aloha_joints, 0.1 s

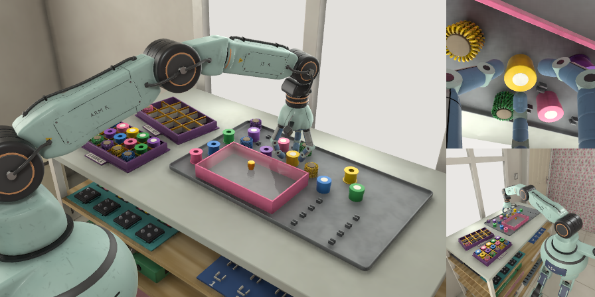R joints 107 69 42 9 72 -102, -232 -668 40, 1 0 -100, 99 -15 1, 43, tips 0 -29 146, 26 15 147, -26 15 147. Torso joints 266. Base. Camera -846 297 737, 57 -64 -52, -75 -66 -2
[1.874, 1.208, 0.726, 0.154, 1.257, -1.777, 0.31, 0.000, -0.029, 0.146, 0.026, 0.015, 0.147, -0.026, 0.015, 0.147, 0.266, 0.000, 0.000, 0.000]

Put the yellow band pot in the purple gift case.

[1.874, 1.207, 0.727, 0.154, 1.256, -1.777, 0.26, 0.000, -0.025, 0.147, 0.021, 0.012, 0.147, -0.021, 0.012, 0.147, 0.266, 0.000, 0.000, 0.000]
